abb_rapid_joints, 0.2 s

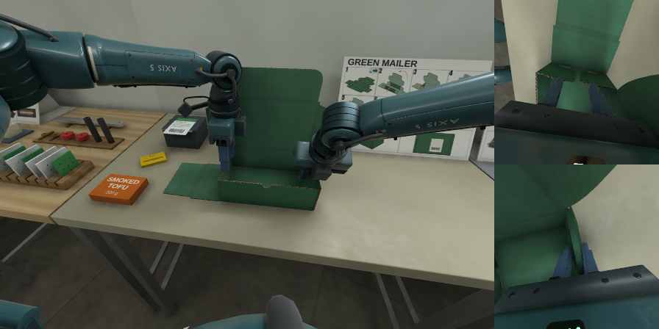R joints 123 23 -127 107 -94 54 -97, 514 -90 47, 45 3 -90, 1 -100 -2, 20. L joints 115 25 -114 85 -64 82 -38, 500 122 83, -4 0 -100, 100 0 -4, 49. Torso joints 341. Base. Head 9 38. Camera 112 13 381, 78 12 -62, 15 -99 0
T_ROB_R: MoveAbsJ [122.6,23.5,-126.7,106.7,-94.3,54.2,-97.5], vmax, fine, tool0;
T_ROB_R: g_MoveTo 19.7;
T_ROB_L: MoveAbsJ [115.4,25.4,-114.3,84.6,-63.9,81.7,-38.0], vmax, fine, tool0;
T_ROB_L: g_MoveTo 48.8;
Set_torso [341.2];
Set_base [0.0,0.0,0.0];
Set_head [8.6,38.4];

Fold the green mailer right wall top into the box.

T_ROB_R: MoveAbsJ [122.1,25.2,-127.0,109.4,-100.9,55.2,-93.4], vmax, fine, tool0;
T_ROB_R: g_MoveTo 9.0;
T_ROB_L: MoveAbsJ [114.4,25.3,-114.8,84.7,-64.1,81.4,-38.1], vmax, fine, tool0;
T_ROB_L: g_MoveTo 49.2;
Set_torso [340.1];
Set_base [0.2,-0.1,0.0];
